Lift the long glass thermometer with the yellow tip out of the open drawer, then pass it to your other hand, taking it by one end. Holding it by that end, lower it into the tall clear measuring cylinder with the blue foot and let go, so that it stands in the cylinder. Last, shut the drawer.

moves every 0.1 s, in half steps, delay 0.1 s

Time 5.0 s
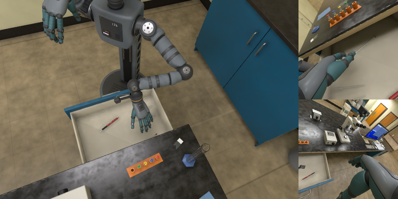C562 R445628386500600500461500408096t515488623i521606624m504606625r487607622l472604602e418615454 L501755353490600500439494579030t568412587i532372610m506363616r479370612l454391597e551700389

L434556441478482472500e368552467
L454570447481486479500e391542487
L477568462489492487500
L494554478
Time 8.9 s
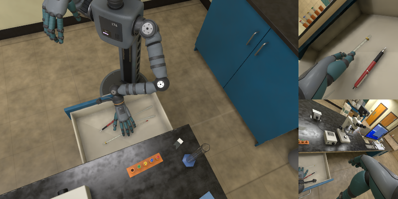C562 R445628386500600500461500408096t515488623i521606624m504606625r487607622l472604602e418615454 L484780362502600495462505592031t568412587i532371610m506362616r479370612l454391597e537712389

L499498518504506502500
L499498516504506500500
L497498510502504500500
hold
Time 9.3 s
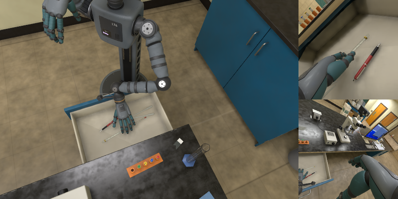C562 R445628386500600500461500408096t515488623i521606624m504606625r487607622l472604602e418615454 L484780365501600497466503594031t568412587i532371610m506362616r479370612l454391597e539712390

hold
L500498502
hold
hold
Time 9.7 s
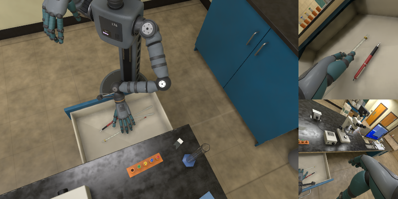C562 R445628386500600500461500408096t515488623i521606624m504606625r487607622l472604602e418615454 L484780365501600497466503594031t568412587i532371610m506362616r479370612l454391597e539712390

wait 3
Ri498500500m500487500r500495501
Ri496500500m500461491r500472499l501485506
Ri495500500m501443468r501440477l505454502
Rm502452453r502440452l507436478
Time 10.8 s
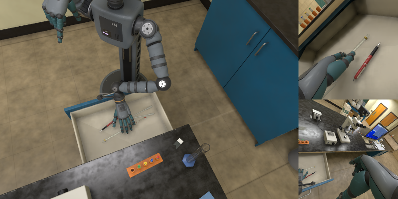C562 R445628386500600500461500408072t515488623i516605624m506544576r490540568l478538565e418615454 L484780365501600497466503594031t568412587i532371610m506362616r479370612l454391597e539712390

R496508500498496500500t500504501i499496501l501501497 L500496500
R489530489494486500500t500510501i499490501m500500499r500500499 L502486494
R480556477490474501500t500511501i500489501 L503470490
R474580466486462501500t500512500i500487497l500500499 L503456492e507476486
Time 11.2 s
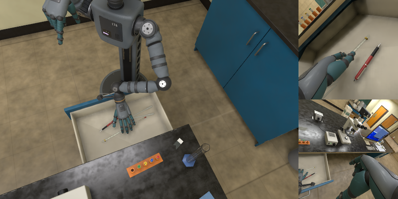C562 R443632384500600497468497405062t515494624i515598625m506544575r490540566l479539560e410617454 L485778364501600497466503594031t568412587i532371610m506362616r479370612l454391597e540711389

R475598460482454501500t500510496i500487490 L505440492
R479606460482454501500t500512488i501486483 L509424493500500502500
R485606463484454503500t500512483i501489485e426562491 L517414489500500504500
R491608461484456503500t500509486i501490492e439564486 L531412486501500508500
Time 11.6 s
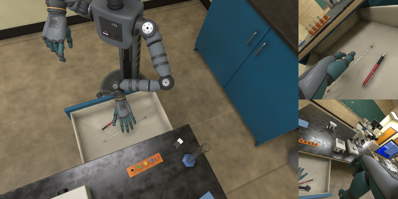C562 R438654374502599485502485401037t516510618i516580612m506544574r490540566l479539560e391630453 L486764362500600497466503594031t568412587i532371610m506362616r479370612l454391597e545703387

R498610464486460501500t501510492i501490498e449568478 L541414481503500514500
R506612466488462499500t501511497i500495500e462568473 L548418477503500516500
R512610469490466499500t501508499i500495500e474564468 L554420478503500516500
R520608471492472499500t500503499i501496498m500500499r500500499l500500499e486558463 L556422476503500518500
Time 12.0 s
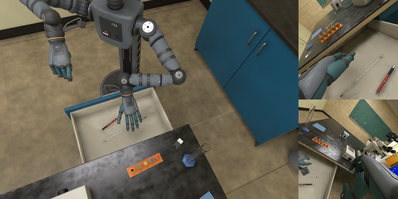C562 R439679365506597477532476408020t516522607i517570608m506544574r490540566l479539560e382644448 L495745357489599499466497594031t568412587i532371610m506362616r479370612l454391597e561691392

R530608476494476500500t500495500i500499500m500499500r500501500l501500500e499552456 L558424476503500520500
R541606481496482500500t500499500i500499500r500501500 L560424476505500520500
R553602486500488500500t501503500m500500501r500500501 L560424476504500522500
R563598492504494500500t501504500 L558422474504500526500
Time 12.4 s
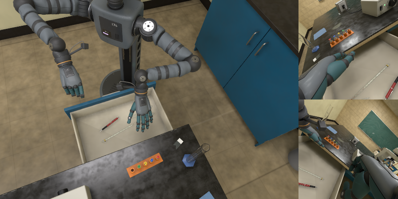C562 R447703360510596475547473416019t517522606i517568607m506543574r490541566l479539560e384655437 L508728351474597502467489594031t568412587i532371610m506362616r479370612l454391597e574679406

R569594495504498500500t500503499i500496499r500499500 L554420476504500528500
R571592495506502500500t501510497i502489496m500500497r500500497l500500498 L550418477504498532500
R571590495506502498500t500501500i500499500m500501500r500500499l499500500 L546418479506498534500
R569590493506502498500i499504501m500500501 L543418481507500539500
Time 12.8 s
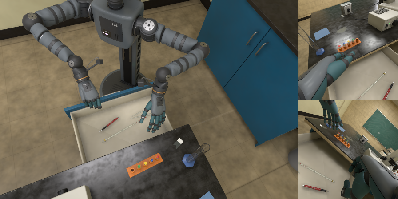C562 R462725358510597480548478415008t517529605i518561606m506543573r490540565l479539559e393668424 L519710345452588505470479593031t568412587i532371610m506362616r479370612l454391597e580674417

R565594490506502500500m500500502r500500501l500500501 L539416483507500543500
R561594488504502500500r500500501 L533414484507500547500
R557596484504502500500 L527420486507500547500
R552600477504502500500 L519434489505500538500
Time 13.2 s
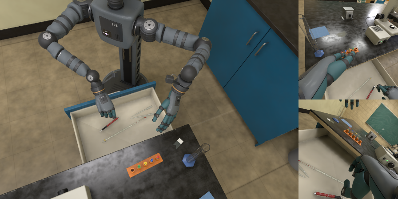C562 R477746355511598485547482414014t517526606i517568608m506544574r490540566l479539560e407684416 L526690341426567509479465591031t568412587i532371610m506362616r479370612l454391597e581673419

R540592475e567584495 L510456495504500528500
R526572476e552582508 L504478500
R511548483e538560509
R501522492e520528505 L498500504500500500500
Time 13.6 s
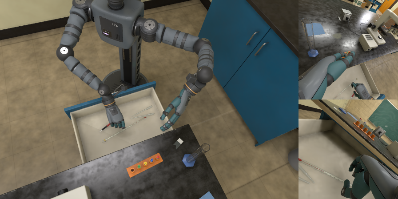C562 R486764350510599487546484413014t517526606i517568608m506544574r490540566l479539560e419699416 L529682340416553511486460590031t568412587i532371610m506362616r479370612l454391597e581673418

Re508508501
R498498502500500500500
hold
L498498502
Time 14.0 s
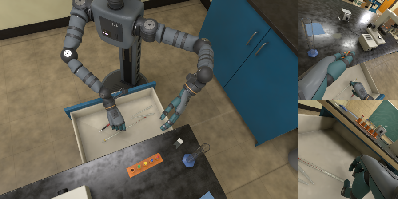C562 R486766349510599487546483413014t517526606i517568608m506544574r490540566l479539560e420700417 L528682340416553511486460590031t568412587i532371610m506362616r479370612l454391597e581673418

Lt501501501i499501501
Lt506516510i495505504m499516508r501503502l500501500
Lt499548529i490512509m498558508r504533510l504516507
Lt471578537i488519511m500587479r509577494l515548505
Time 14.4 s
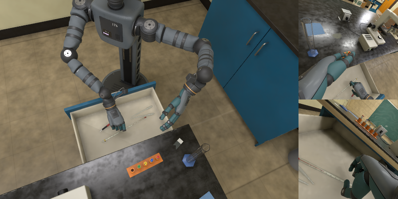C562 R486766349510599487546483413014t517526606i517568608m506544574r490540566l479539560e420700417 L528682339416553511486460590032t572420592i529374613m505371621r479372613l454392597e581673418

Lt446583527i490518510m501574454r510582461l523567477
Lt452557510i493513505m503538454r507554445l519552457
Lt468530498i496505502l512522459
Lm500502493l505502480
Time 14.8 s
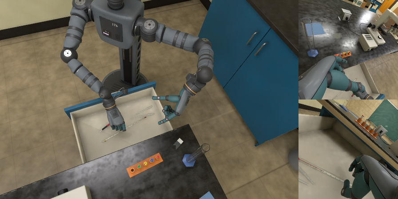C562 R486766349510599487546483413014t517526606i517568608m506544574r490540566l479539560e419700417 L528682340416553511486460590065t525505625i517394623m506456581r490460575l477461571e581673418

Lt493504499m500500495r500500496
Ll501500498
R500512498e514516503 Lr500500499
R503530492e526532508
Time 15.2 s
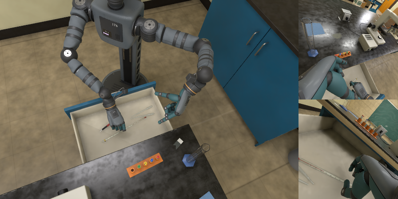C562 R485766349510599487546483413014t517526606i517568608m506544574r490540566l479539560e420701417 L528682340416553511486460590072t515512623i515394624m506457575r490460567l479461560e581673418

R505544492e535538510
R505550492e543538513
R502542496e537534515
R500532500e527528514
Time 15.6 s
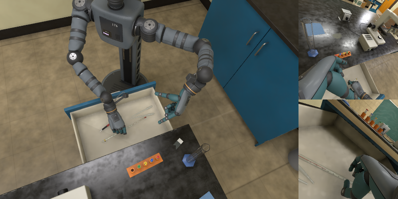C562 R487777347510599487546484413014t517526606i517568608m506544574r490540566l479539560e428709420 L528682339416553511486460590072t515512623i515394624m506457574r490460566l479461559e581673418

R500522502e521518509
R500516504
R498508504
hold
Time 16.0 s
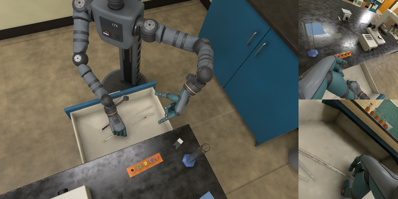C562 R487781346510599487546483413014t517526606i517568608m506544574r490540566l479539560e430712421 L528682340416553511486460590072t515512623i515394624m506457574r490460566l479461559e581673418

Rt500500501
hold
Rt500501501i500499500
R498500504
R498498504t500503500i500496499m500500498r500500498l500500498
Rt501506499i501494498m500500497r500500497l501500497
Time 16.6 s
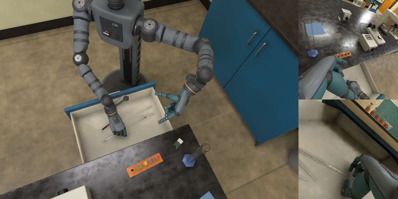C562 R487781347510599487546484413013t517527606i517567608m506543574r490540566l479539560e430712421 L528682340416553511486460590072t515512623i515394624m506457574r490460566l479461559e581673417

Ri501494498m500500497r500500497
R500496504t501505498m500500497r500500497l501501497
Rt500504499i500497499m500500497r500500497
Rm500500497r500500497l501500498
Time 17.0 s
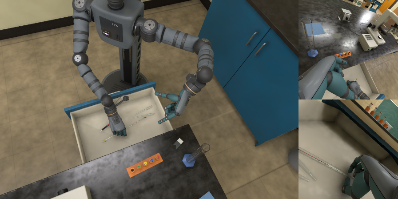C562 R487781347510599487546484413004t518533604i518561606m506543570r490540562l479540556e430712421 L528682339416553511486460590072t515512623i515394624m506457574r490460566l479461559e581673418

Rt500503500i500497500m500500497r500500497l500500498
Rt500499502i500499502m500500505r500500505l500499504
Rt500501502i500498503m500500506
Rt499502502i500497502
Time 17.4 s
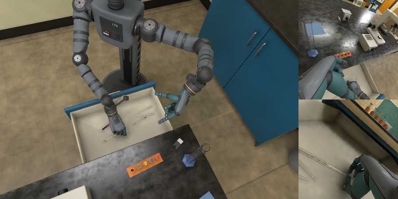C562 R487781346510599487546483413001t518535605i518559607m506543570r490540562l479539556e430712421 L528682340416553511486460590072t515512623i515394624m506457574r490460566l479461559e581673418

Ri500496501
Rt500499500i500499500
Rt501501498i501497498
Rt501504497i501495496m500500497r500501498l500501498
Rt501506497i501494496r500500497l501500497
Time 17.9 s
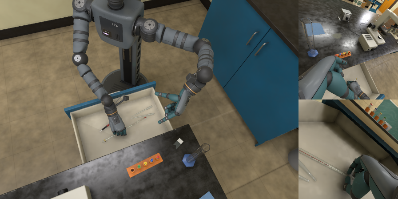C562 R486781346510599487546483413000t518536606i519557608m506543574r490540566l479539559e430712421 L528682339416553511486460590072t515512623i515394624m506457574r490460566l479461559e581673418

Rm500500497
Rm500500497r500500497l501500497
Rm500500497r500500497
Rm500500497l500500498
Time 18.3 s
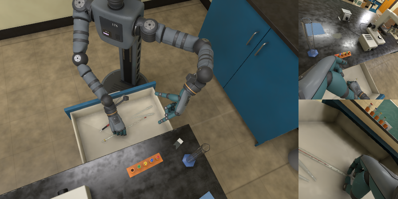C562 R486781346510599487546483413000t518536606i518557608m506543570r490540562l479539556e430712421 L528682340416553511486460590072t515512623i515394624m506457574r490460566l479461559e581673418

Rm500500497r500500497l500500498
hold
Rm500500497r500501497l500501498
R500498506
hold
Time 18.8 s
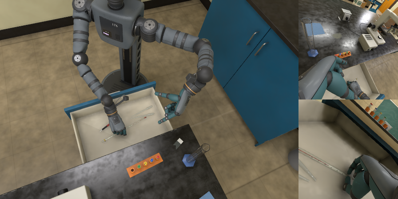C562 R487781347510599487546483413000t518536606i518557608m507543565r491540558l479540553e429712421 L528682339416553511486460590072t515512623i515394624m506457574r490460566l479461559e581673418

R498498506m500501498r499501499l500501499
hold
hold
R500488504m500501499r500501499l500501499 L496498502t500496501i500504501
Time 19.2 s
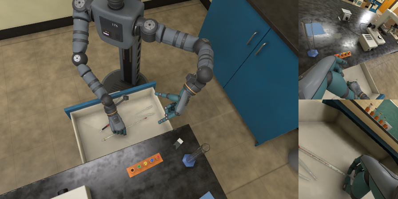C562 R486781347510599487546483413000t518536606i518557608m507544563r490541557l478541552e429712421 L528682340416553511486460590072t515512623i515394624m506457574r490460566l479461559e581673418

R498478504 L494498500498502502500t500491501i500510502
R496470504 L490496497496504502500t500490501i500511501
R494464504502500500500 L486494495496504502500t500489500i500513498
R484450505504498500500 L479490491496506504500t500490496i500512492
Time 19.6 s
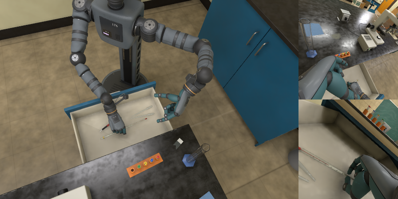C562 R486776347510599487546484413001t518536606i518557608m507545562r490542556l478542551e425710420 L527681339416552511488461591057t515503624i516405625m506457574r490460566l479461559e580674416

R473438510508496503500 L471486486493510508500t500488489i500513485
R449432515514496505500 L455480481493512510500t500487483i500511485
R431430517517496509500 L442474476493514514500i501510490
R434426503511502513500 L424466469495516518500t501490491i501509496
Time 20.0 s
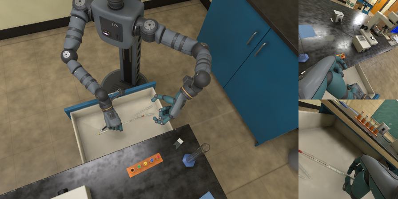C562 R477762349507600495548492413001t518536606i518557608m507545562r490542556l478542551e413699418 L519678334414548516498464593033t516487612i516422610m506457574r490460566l479461559e576675408

R451422485499510518500e489468491 L412460466497518520500t500496499i500500499e447502428
R485426459482520523500e523458482 L410462468499518520500t501489497i501508497m500500498r500499498l500500498
R512432443468524526500 L416462472501514518500t500497499i500502500m501500500r499500500l500500501
R520420445460514529500 L429470477503512516500t500497499l500500501
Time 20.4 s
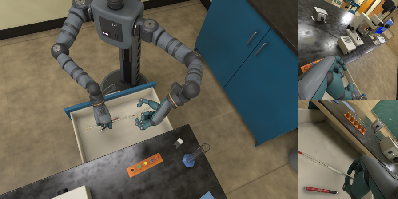C562 R469746343492599489540493409001t518536606i518557608m507545562r490542556l478542551e415689415 L500669327411535528516467593020t516478607i517429607m506457573r490460565l479461559e564675393

R513408459458498531500 L437472480503510514500i500499501m500500501r500500501l500500501
R500400474460484533500 L445474484503508510500t500499500i500504499
R489400485465476536500 L451478489503506510500t501491497i502511496m500500497r500500497l501500498
R483400491467472538500e478456504 L457482491503504510500t501500500i500499500m500500501r500501500l501500500
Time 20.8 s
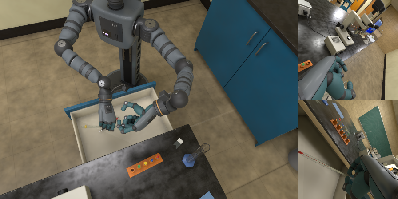C562 R470725333471586459548476416001t518536606i518557608m507545562r490542556l478542551e417678413 L487663322410525536526466590017t516476606i517432607m506457574r490460566l478461560e553674385

R482400495469468538500e471460508 L462484491503504508500i499496501m500500501r500500501
R478400498471464538500e465444514 L464484492504506506500l500500501
R474398500473462538500e462428521 L464484494502506506500
R472400502475462538500e466416530 L466486494502504506500
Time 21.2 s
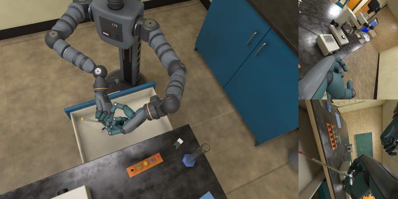C562 R466702330463563432574477437001t518536606i518557608m507545562r490542556l478542551e409665416 L478659320410519540532466588018t517476606i517430607m506457574r490460566l479461560e544672381

R472402504477464537500e473412536 L470486494502504506500
R474418504482470531500e485418537 L476490496502502506500
R480440505486478523500e496436532 L482492499502502504500
R490466503493488512500e499470516 L490494501
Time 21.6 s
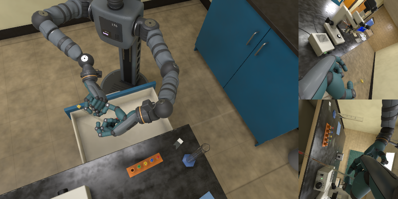C562 R460682330468542415592491461001t518536606i518557608m507545562r490542556l478542551e405647425 L472657318411514543536466587018t517476606i517430607m506457574r490460566l479461560e538670379

hold
R498498502500500500500t500507496r500501500
hold
hold
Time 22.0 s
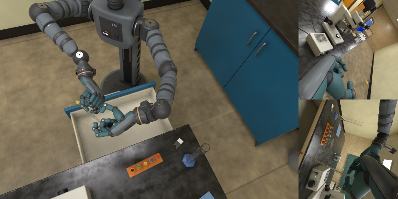C562 R459679330470539413593493465001t518536606i518557608m507545562r490543556l478542551e404646425 L472656318411514543537466586018t517476606i517430607m506457574r490460566l479461560e538670378

L500500506
L491500511494500502500t500499500i500501500r500500499
L476496526483500507500t500496499i501504499m500500498r500500498l500500499
L461496539479500511500t500499500i500501500m500500499r500500499l500500499
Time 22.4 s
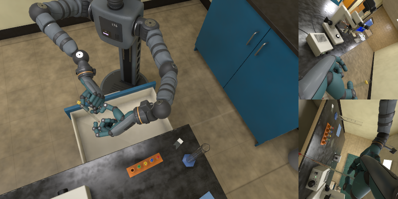C562 R459679330470539413593493464001t518536606i518557608m507545562r490543556l478542551e404646425 L470656319411514543537469588018t517476606i517430607m506457574r490460566l479461560e540673379

L453496543479498511500m500499500r500500501l501500500
L449498539483500507500m500500501r500500501l500500501
L454500531492500503500
L460500521
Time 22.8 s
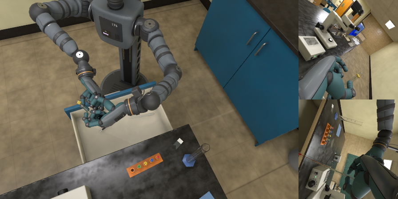C562 R459679330470539413593493464001t518536606i518557608m507545562r490543556l478542551e404646425 L460656327410514541538484591016t517475606i517431607m506456574r490460566l479461560e544678381

L471500516
L481500511
hold
hold
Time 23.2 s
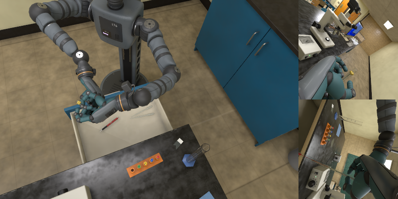C562 R459679330470539413593493464001t518536606i518557608m507545562r490543556l478542551e404646425 L455656329410514540538484591016t517475606i517431607m506457574r490460566l478461560e543679380

hold
L502498504t500499500
L504498502t500497499i500503499m500500499r500500499l501500499
Lt500498500i500502500m500500501r499500500l501500500
Lt500496500i500504500m500500501r499500500
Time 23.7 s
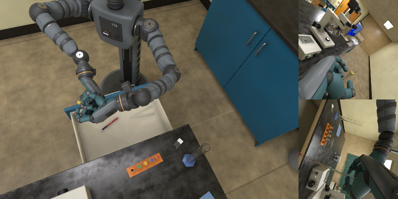C562 R459679330470539413593493464001t518536606i518557608m507545562r490543556l478542551e404646425 L455656329410514540538484591014t517473606i517433607m506457574r490460566l479461559e543679380

Li500504501m500500501r500500501
Lt500497500i500504500
Lt500498500i500505500
Lt500498500i500505500
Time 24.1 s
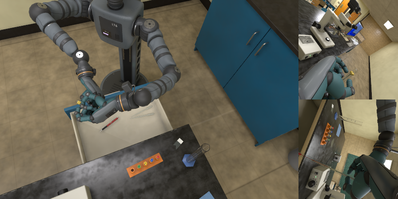C562 R459679330470539413593493464001t518536606i518557608m507545562r490543556l478542551e404646425 L455656329410514540538484591008t517470606i518437608m506457575r490460566l479461560e543679380

Lt500498500i500505500
Lt500497500i500505500
Lt500497500i500505500
Lt500497500i500505500
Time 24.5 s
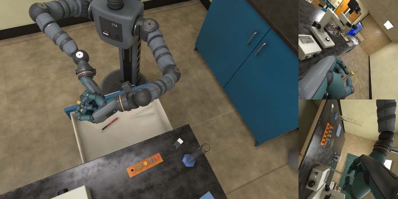C562 R459679330470539413593493464001t518536606i518557608m507545562r490543556l478542551e404646425 L455656329410514540538484591002t517467606i518443608m506457575r490460566l479461560e543679380

Lt500497500i500505500
Lt500500499i500502499m500500499r500500499
Lt501498498i501503497m500500498r500500498l500500498
Lt501495497i501505496m500500497r500500497
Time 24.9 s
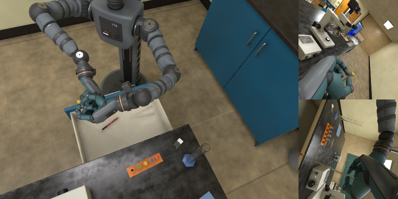C562 R459679330470539413593493464001t518536606i518557608m507545562r490543556l478542551e404646425 L455656329410514540538484591001t517467606i519445608m506457574r490460566l479461560e543679380

Ri501495498 Lm500500497r500500497l501500497
Lt500494497i501506497m500500497r500500497
Lm500500497r500500497l501499497
Lm500500497r500500497
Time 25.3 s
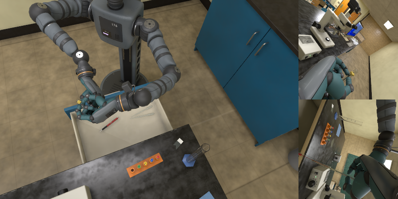C562 R459679330470539413593493464000t518536606i518558608m507545562r490543556l478542551e404646425 L455656329410514540538484591000t517465606i519445608m506457570r490460562l479461556e543679380

Lt501495498m500500497r500500497l500500498
Lm500500497r500500497l500500498
hold
Lm500500497r500499498l500499498
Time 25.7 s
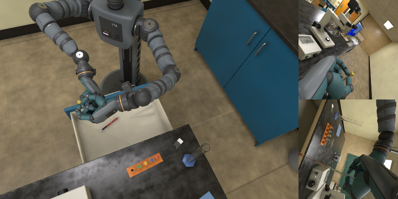C562 R459679330470539413593493464000t518536606i518558608m507545562r490543556l478542551e404646425 L455656329410514540538484591000t518465606i519445608m506457567r490460559l479460554e543679380

hold
L498498506
Lm500499498r500499498l500499499
hold
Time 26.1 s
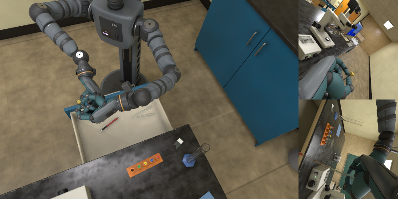C562 R459679330470539413593493464000t518536606i518558608m507545562r490543556l478542551e404646425 L455656329410514540538484591000t518465606i519445608m507456564r490459557l478459552e543679380

hold
Rt500503498i500497498 Lm500499499r499498499l500499499
Rt499500500i500499500
Rt500499500i500501500
Rt500498500i500502500
Rt501497500i500503500
Rt500496500i499504500
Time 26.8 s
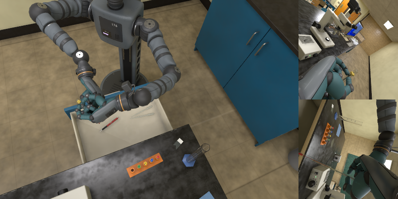C562 R459679330470539413593493464002t517535606i518559608m507545562r490543556l478542551e404646425 L455656329410514540538484591000t518465606i519445608m506455562r490457556l478458551e543679380

Rt500492501i499509500m500499504r500499502l500499503
Rt499491500i499510499m500498507r500498506
Rm500499508r500499505l501498506
Rm500499507r500499503l500499504
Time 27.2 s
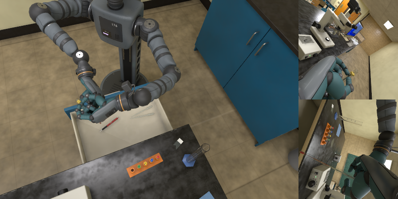C562 R459679330470539413593493464015t517526606i517568608m507544567r490541560l478541553e404646425 L455656329410514540538484591000t518465606i519445608m506455562r490457556l478458551e543679380

Rm500500505r500500502l500500503
Rr500500502l500500502
R501496512r500500502
R508488529m500500501r500500502
